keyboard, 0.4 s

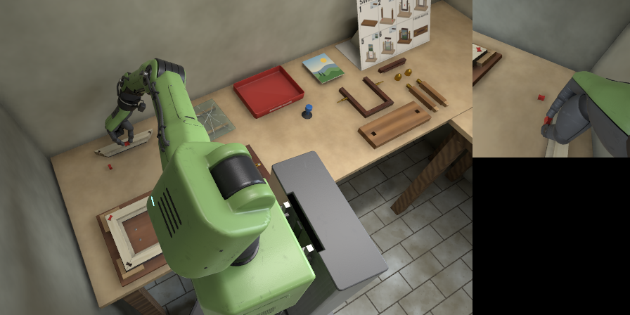R -386 1017 725, 14 98 -17, -92 7 -39, 5, tips 15 32 124, 16 59 125, 6 44 64, -10 43 56. Base. Camera 1922, 1 84 54, 100 -1 0

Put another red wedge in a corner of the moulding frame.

> d1 w1 x5 B -8 0 -7.1
